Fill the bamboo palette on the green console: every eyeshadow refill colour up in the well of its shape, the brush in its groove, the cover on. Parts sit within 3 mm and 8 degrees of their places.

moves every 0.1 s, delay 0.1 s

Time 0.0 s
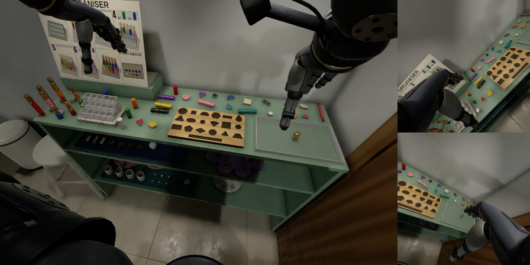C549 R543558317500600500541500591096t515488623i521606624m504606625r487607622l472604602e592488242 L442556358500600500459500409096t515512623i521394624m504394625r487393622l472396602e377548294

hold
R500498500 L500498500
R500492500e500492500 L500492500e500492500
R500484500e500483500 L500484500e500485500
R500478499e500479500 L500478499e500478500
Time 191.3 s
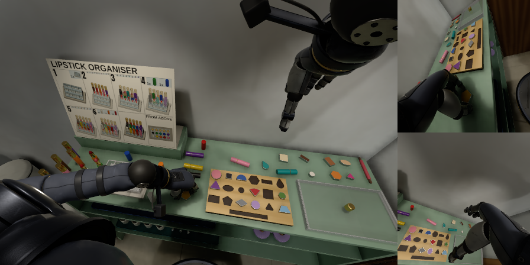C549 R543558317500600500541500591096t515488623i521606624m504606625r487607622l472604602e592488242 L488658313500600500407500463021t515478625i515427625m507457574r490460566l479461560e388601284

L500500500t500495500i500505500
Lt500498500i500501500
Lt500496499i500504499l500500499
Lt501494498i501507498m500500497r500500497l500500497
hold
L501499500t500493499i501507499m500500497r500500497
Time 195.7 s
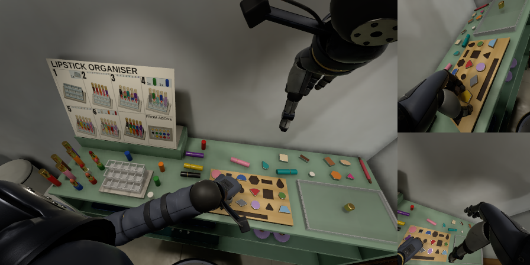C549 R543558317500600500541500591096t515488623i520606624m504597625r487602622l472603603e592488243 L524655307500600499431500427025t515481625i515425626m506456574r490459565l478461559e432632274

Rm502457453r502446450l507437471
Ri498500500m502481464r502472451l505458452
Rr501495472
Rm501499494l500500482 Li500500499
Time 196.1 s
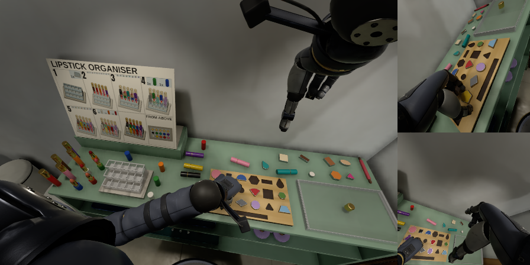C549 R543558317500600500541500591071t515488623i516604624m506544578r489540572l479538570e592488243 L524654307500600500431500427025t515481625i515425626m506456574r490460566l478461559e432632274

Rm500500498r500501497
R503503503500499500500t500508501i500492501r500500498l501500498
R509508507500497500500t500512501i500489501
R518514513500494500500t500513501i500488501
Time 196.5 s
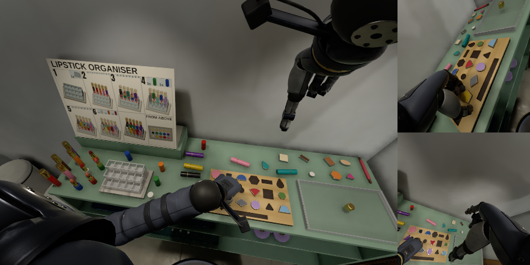C549 R544559318500600500540500592065t515492624i516600625m506544575r490540566l479539560e593489243 L524655307500600499431500427025t515481625i515425625m506456574r490460566l478461559e432632274

R527521519500491500500t500512500i500487500 Li500501500
R533527523500489500500t500513500i500486500 Lt501499500
R536530524500488500500t500513500i500488500e527526505
R537530524500487500500t500511500i500490500m500500499r500500499l500500499e526527503
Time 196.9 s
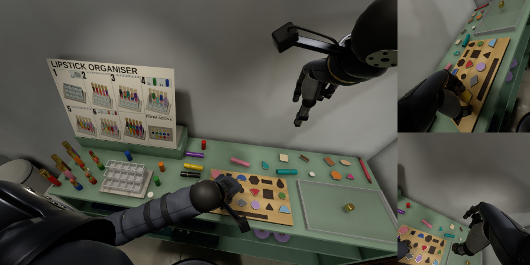C549 R556569326500600500526500597040t515508624i516583625m506544575r490540566l479539560e602497245 L524655307500600499431500427025t515481625i515426625m506456574r490460566l478461559e432632274

R537531522501487500500t500502500i500497500m500500499r501500500e525530502
R537532521501487501500t500504500i500494500r501500500e524531502
R537533520500487500500t500499500i500502500m500500501r500500501 Lt500500499
R538534517500487500500m500500501
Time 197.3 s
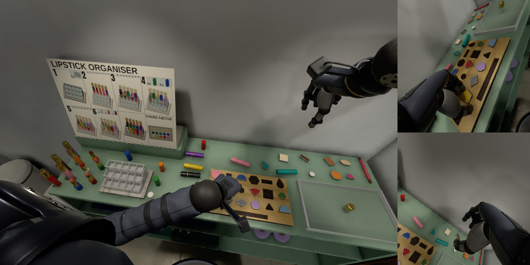C549 R572583336500600499506501600030t515515624i516576625m506544574r491540566l479539559e613510247 L524655307500600499431500427024t516480625i515426625m506456574r490460566l478461559e432633274

R538535515501486500500t500499500i499503500l500500501 Lt500501500
R538535512501486500500
R538536508501486500500 Li500501501
R538537505501486500500
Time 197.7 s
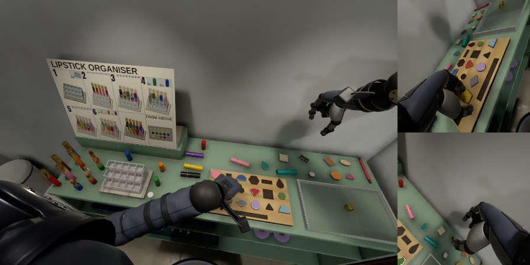C549 R589599342500600499485501599032t515514624i515579625m506544575r490540566l479539560e621525248 L524655307500600499431500427025t515481624i515426625m506456574r490460566l478461559e432632274

R537538502501485500500
R537539499500485500500e510540495
R536540496500486500500e507538495
R535539493501486499500e505537495
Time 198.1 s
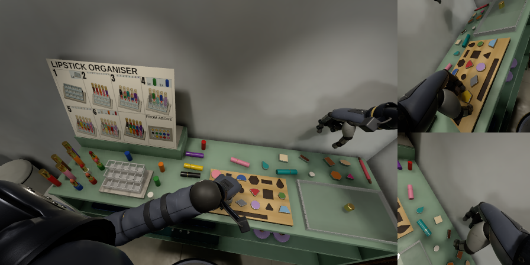C549 R605616343499600499464500593032t515514624i515579625m506544575r490540566l479539560e627544246 L524655307500600500431500427024t515481624i515426626m506456574r490460566l478461559e432633274

R534540490501486499500e502535498
R533541489500486500500 Li500500499
R532541488500486500500
R529541488500487499500 Li499500499
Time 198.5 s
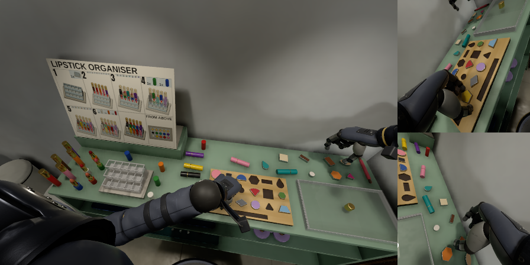C549 R620634338499600499446500584032t515514624i515579625m506544575r490540566l479539560e628559245 L524654307500600500431500427024t515481624i515426626m506456574r490460566l478461559e432632274

R525539489501489499500
R518533491501492500500
R511524495500495500500
R505514498
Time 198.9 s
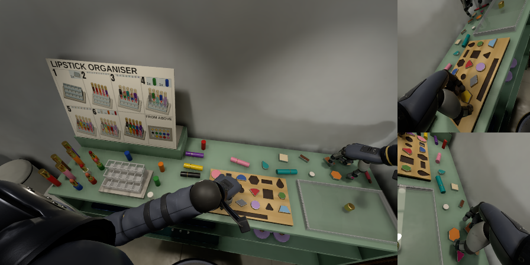C549 R630650334499600500434499575032t515514624i515579625m506544575r490540566l479539560e624573249 L524655307500600499431500427025t515481624i515426625m506456574r490460566l478461559e432632274

R501505500500499499500
R500501500
Li500500501
hold
R500503500
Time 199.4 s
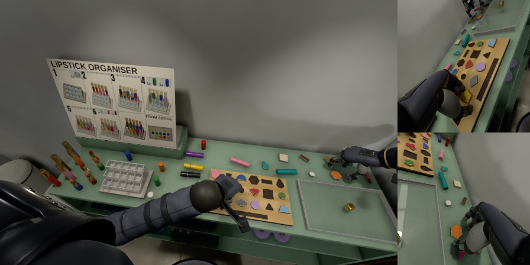C549 R631652334500600500433500574032t515514624i515579625m506544575r490540566l479539560e622576251 L524655307500600499431500427025t515481624i515426625m506456574r490460566l478461559e432632274

R500510500
R500512500
R500507500 Li501500500
hold
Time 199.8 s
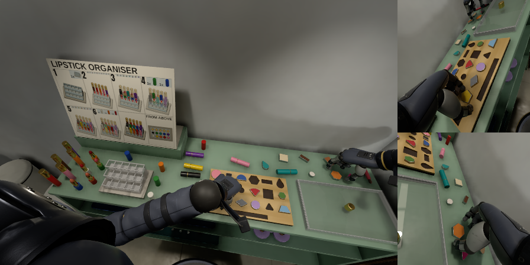C549 R631655334500600500433500574032t515514624i515579625m506544575r490540566l479539560e621578252 L524654307500600500431500427024t515481624i515426626m506456574r490460566l478461559e432632274

hold
L500501500
R500501500
R500503500 Li500500499
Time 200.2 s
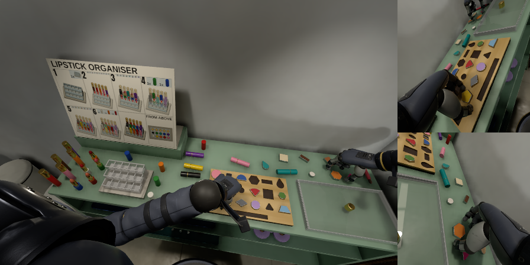C549 R631656334500600500433500574032t515514624i515579625m506544575r490540566l479539560e620578252 L524654307500600500431500427024t515481624i516426626m506456574r490460566l478461559e432632274

R500504500
R500504500 Li499500500
R500504500 Li499500500
R500505500 Lt500497500
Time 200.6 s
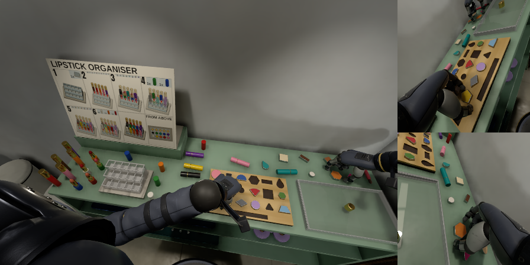C549 R631658333500600500433500574032t515514624i515579625m506544575r490540566l479539560e620579252 L524655307500600499431500427025t515481624i515426625m506456574r490460566l478461559e432632274

R500505500 Lt500499500
R500505500
hold
R500500500i500501500 Li500501501
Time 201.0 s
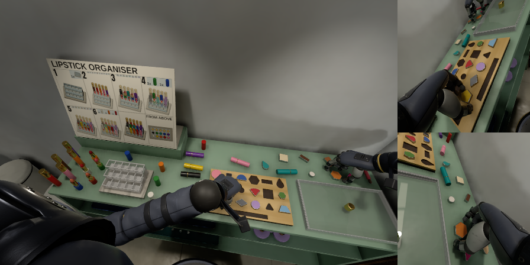C549 R631659334500600500433500574032t515514624i515578625m506544575r490540566l479539560e619580253 L524655307500600499431500427023t515479624i515426625m506456574r490460566l478461559e433632274

hold
hold
hold
hold
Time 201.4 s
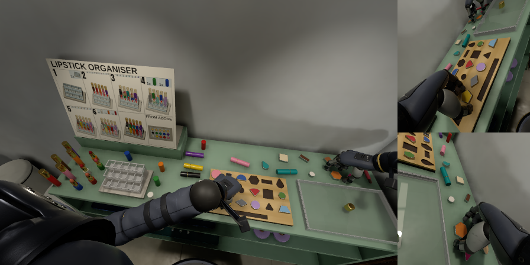C549 R631658334500600500433500574032t515514624i515579625m506544575r490540566l479539560e619580253 L524654307500600500431500427023t515480624i515427626m506456574r490460566l478461559e432632274

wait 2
R500500499500499500500 Li500499500
hold
Li500499499
hold
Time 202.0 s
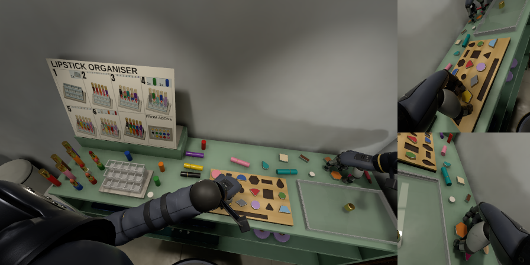C549 R631658333500600500432500573032t515514624i515579625m506544575r490540566l479539560e619580253 L524655307500600500431500427023t515480624i515427625m506456574r490460566l478461559e432632274

hold
Rt500504500i500496500 Li500499500
Rt500505500i500495500
Rt500505500i500495500 Lt500501500
Rt500504500i500495500 Lt499501500
Rt500504500i500495500
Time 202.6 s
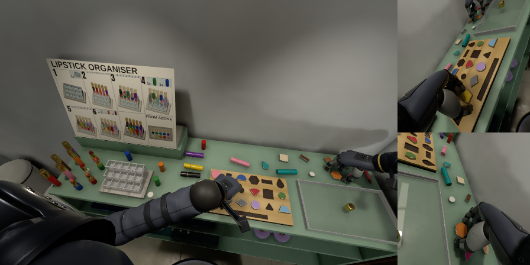C549 R631658333500600500432500573026t515519624i515575625m506544575r490540566l479539560e619580253 L524655307500600499431500427023t515480624i515426625m506456574r490460566l478461559e432632274

Rt500504500i500495500 Li499499501
Rt500504500i500495500
Rt500504500i500495500 L500500500
Rt500505500i500498500
Rt500503499i501496499m500500499r500500499l500500499 Li500499500
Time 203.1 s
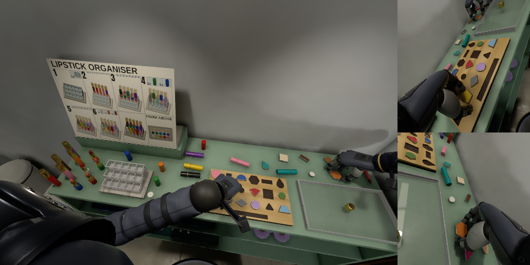C549 R631658333500600500432500573019t515523625i515570626m506544575r490540566l479539560e619580253 L524654307500600499431500427024t515480624i515426626m506456574r490460566l478461559e432632274

Rt500506498i501493498m500500497r500500497l501500497
hold
Rt500507499i500493499m500500497r500500497
Rm500500497r500500497l500500497
Rm500500497r500500497
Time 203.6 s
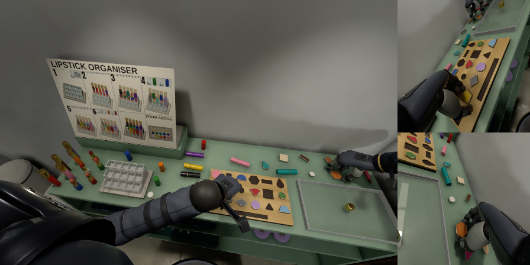C549 R631658333500600500432500573018t515523624i515569625m506544572r490540564l479539557e619580253 L524654307500600499431500427024t515480624i515426626m506456574r490460566l478461559e432632274

Rm500500497r500500497
Rm500500497r500501498l500501498
R500500500
R495495500m500501498r500501499
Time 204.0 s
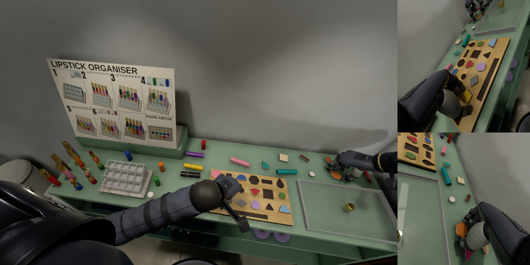C549 R631658333500600500432500573018t515523624i515569625m506544568r490540560l479539554e619580253 L524654307500600499431500427024t515480624i515426626m506456574r490460566l478461559e432632274

R487490499
R475488498500499500500t501507499r500501499l500501499
R463489497500497500500
R454491497500497500500
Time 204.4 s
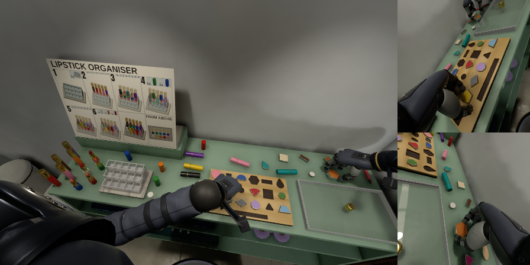C549 R625655333500600500432500573018t515524624i515569625m506545566r490541559l478540553e623577248 L524654307500600499431500427024t515480624i515426625m506456574r490460566l478461559e432632274

R450494497500497501500e506489493
R449496497500497501500e503488500 Li499500500
R450497496500497500500
R449498496500497500500
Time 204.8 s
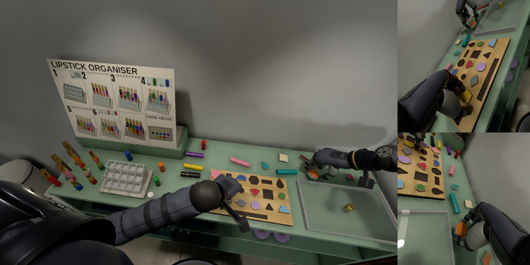C549 R604653331500600500428500570018t515524625i515569625m506545566r490542559l478541553e626572245 L524655307500600499431500427024t515480624i515426626m506456574r490460566l478461559e432632274

R449499496500497501500
R449500496500497501500e495492514 Li500501500
R449500497500497500500
R449501497500497500500
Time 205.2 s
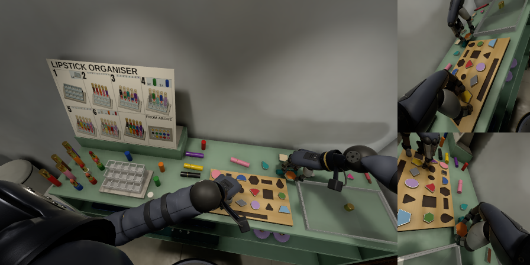C549 R581652330500600500425500566018t515524625i515569625m506545566r490542559l478541553e625569249 L524655307500600500431500427024t515480624i515426625m506456574r490460566l478461559e432632274

R450502496500497500500
R454501496500497500500e486492523 Li500501500
R459502497e485491523
R471504498500499501500e488496517
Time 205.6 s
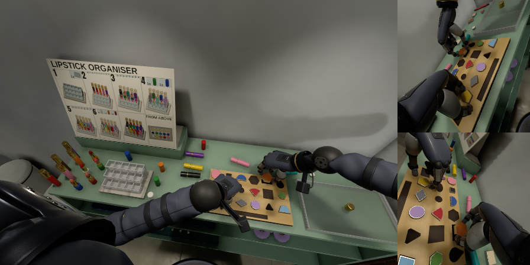C549 R560653328500600500422500563018t515524625i515569625m506545566r490542559l478541553e619565258 L524655307500600499431500427024t515480624i515426626m506456574r490460566l478461559e432632274

R483505498500499501500e492500510
R493503499500499500500e497501503
R498501500
hold
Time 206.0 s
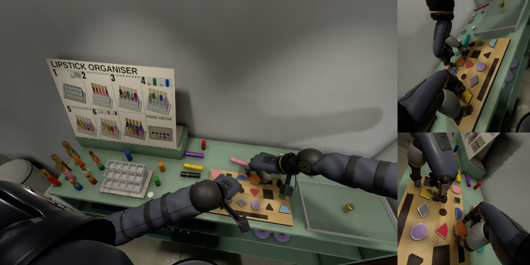C549 R551654327500600500421500562018t516524625i515569625m506545566r490542559l478541553e616564263 L524655307500600499431500427024t515480624i515426626m506456574r490460566l478461559e432632274

hold
R500501500
R501502500500499500500
R500502500
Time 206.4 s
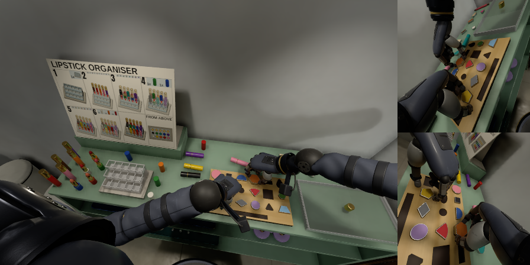C549 R551655327500600500421500561018t516524625i515569625m506545566r490542559l478541553e616565263 L524655307500600499431500427024t515480624i515426626m506456574r490460566l478461559e432632274

hold
R500501499 Li501501499
hold
Rt500505499i501495499
Rt500502500i500498500
Rt500499500i500501500 Li499499501
Rt500498500i500502500
R500501500t500496500i500504500
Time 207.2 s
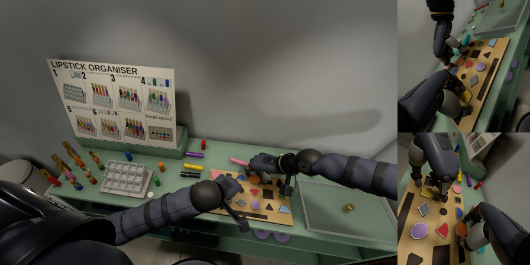C549 R551655327500600500421500561019t515523625i515570626m506545566r490542559l478541553e616565263 L524655307500600499431499427024t515480624i516427625m506456574r490460566l478461559e432632274

Rt500495500i500505500
hold
Rt500496500i500504500
Ri500503500
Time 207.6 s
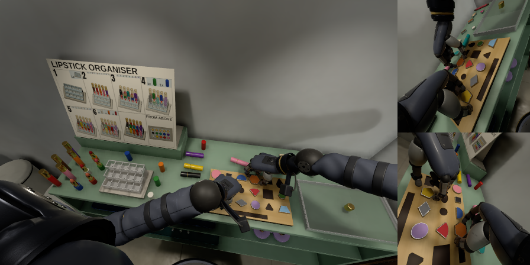C549 R551655327500600500421500561025t515519625i515573625m506545566r490542559l478541553e616565263 L524655307500600499431500427024t515480624i515427625m506456574r490460566l478461559e432632274

Ri500503500
Li499499500
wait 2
R501495497t500492500i500508500m500499504r500499503l500499502
R502490491500501500500m500499505r500498503l500499504 Li500499500
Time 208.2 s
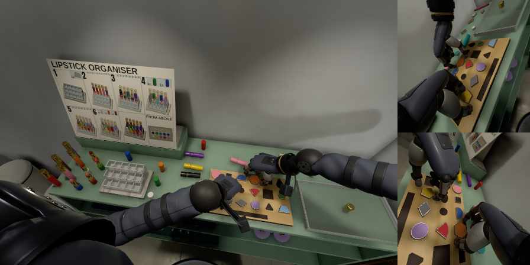C549 R551655327500600500421500561028t515517624i515576625m506545566r490542559l478541553e616565263 L524655307500600499431500427024t515480624i515426625m506456574r490460566l478461559e432632274

R507492481500504500500t500496500i500504500m500500506r500498504
R512497475500508500500t500501500i500499500m500500505r500499503l500500503
R515499490500512500500
R515500511500516500500r500500502l500500502
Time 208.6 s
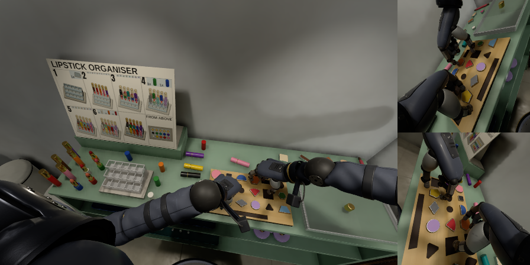C549 R555652319500600500426500567036t515512625i515582625m506544573r490539563l478540557e620560259 L524655307500600499431500427024t515480624i515426625m506456574r490460566l478461559e432632274

R514500526500518500500r500501503l501499502
R513501532500518500500l501499502
R512501533500518500500
R511502532500518500500e491511510
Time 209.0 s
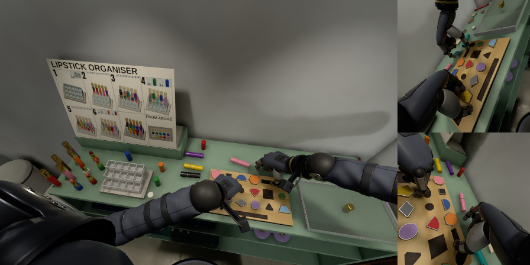C549 R561652330500600500447500585035t515513625i515581625m506544574r491540566l479539559e620564257 L524655307500600499431500427024t515480624i515426625m506456574r490460566l478461559e432632274

R510504530500517500500e490510511
R508504526500515499500
R506505518501511499500
R504505512501507500500 Li499500500
